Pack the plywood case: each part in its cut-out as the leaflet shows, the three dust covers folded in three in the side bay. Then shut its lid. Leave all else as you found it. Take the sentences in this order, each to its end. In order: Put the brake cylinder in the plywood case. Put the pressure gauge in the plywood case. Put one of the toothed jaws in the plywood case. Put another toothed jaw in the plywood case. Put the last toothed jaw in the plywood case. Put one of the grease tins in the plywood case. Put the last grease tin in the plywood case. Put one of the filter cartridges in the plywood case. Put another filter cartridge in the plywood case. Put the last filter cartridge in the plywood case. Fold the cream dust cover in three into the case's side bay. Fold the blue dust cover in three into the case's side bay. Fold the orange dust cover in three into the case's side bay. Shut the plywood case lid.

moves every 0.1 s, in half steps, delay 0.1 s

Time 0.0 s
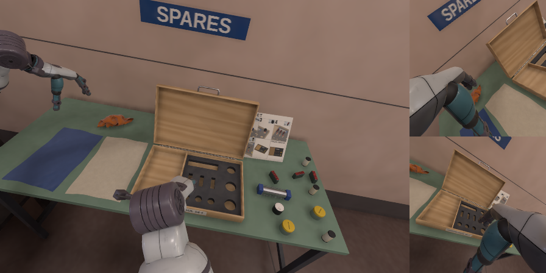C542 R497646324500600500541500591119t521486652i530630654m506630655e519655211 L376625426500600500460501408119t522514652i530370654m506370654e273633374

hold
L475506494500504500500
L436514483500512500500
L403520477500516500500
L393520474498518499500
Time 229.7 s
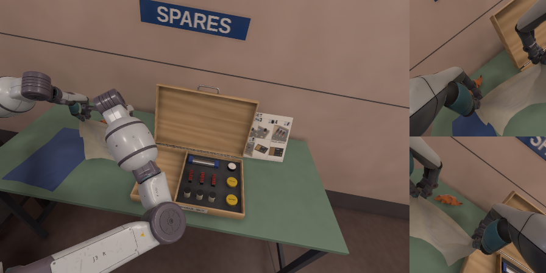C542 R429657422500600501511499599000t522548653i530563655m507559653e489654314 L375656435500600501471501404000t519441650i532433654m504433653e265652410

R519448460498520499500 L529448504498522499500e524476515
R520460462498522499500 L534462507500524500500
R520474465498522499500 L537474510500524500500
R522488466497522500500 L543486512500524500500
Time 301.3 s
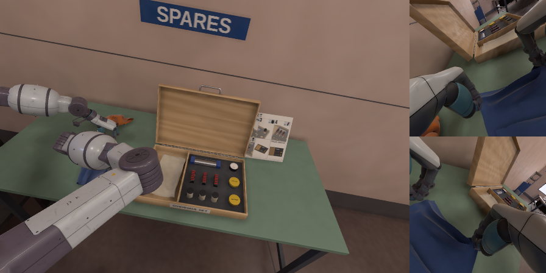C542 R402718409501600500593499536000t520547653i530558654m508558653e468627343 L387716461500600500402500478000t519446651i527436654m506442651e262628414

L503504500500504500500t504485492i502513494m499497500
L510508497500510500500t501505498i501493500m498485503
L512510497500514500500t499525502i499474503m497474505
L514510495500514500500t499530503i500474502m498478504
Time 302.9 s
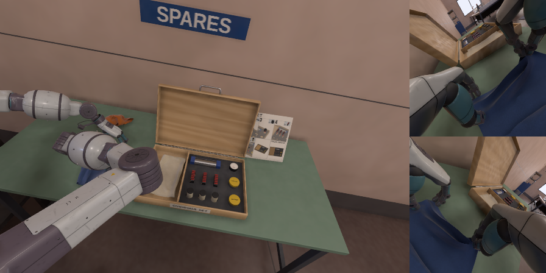C542 R402718409501600500593499536000t520547653i530558654m508558653e468627343 L394725458501600500400501506041t521473653i530412654m506411654e272636416

L500512500
L498512499
L498508499
L498508499t501499500
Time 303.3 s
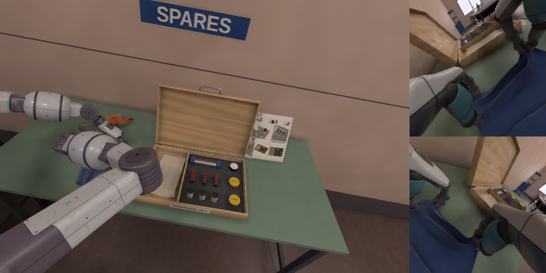C542 R402718409501600500593499536000t520547653i530558654m508558653e468627343 L394727458501600500400501506041t520473653i530412654m506412654e272637416

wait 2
Lt501498500i500501500m500502500
Lt501495500i500504500m500504500
Lm500504500
Lt501495500i500504500m500504500
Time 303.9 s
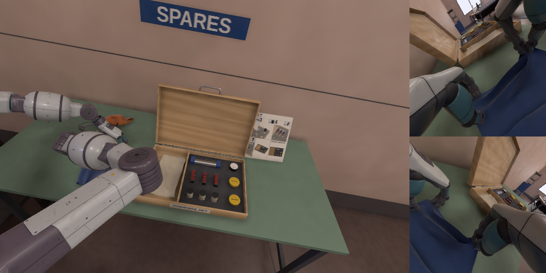C542 R402718409501600500593499536000t520547653i530558654m508558653e468627343 L394727458500600501400500506036t521471653i530414654m506414654e272637416

Lt500495500i500504500m500504500
Li500504500m500504500
Lt500495500i500504500m500504500
Lt500495500i500504500m500504500
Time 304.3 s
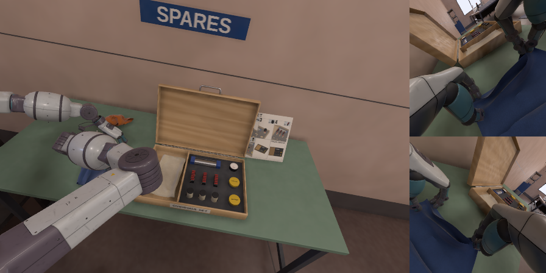C542 R402718409501600500593499536000t520547653i530558654m508558653e468627343 L394727458500600501400500506028t521467653i530419654m506419654e272637416

Lt500495500i500504500m500504500
Lt501495500i500504500m500504500
Lt501494500i500504500m500505500
L500508500i500504500m500505500
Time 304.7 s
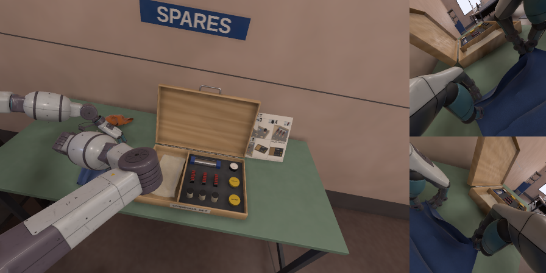C542 R402718409501600500593499536000t520547653i530558654m508558653e468627343 L394727458500600501400500506018t521463654i530424654m506424654e272637416

Lt500494500i500504500m500505500
Lt500494499i500504500m500505500
Lt500494499i500504500m500505500
Lt500494500i500505500m500505500
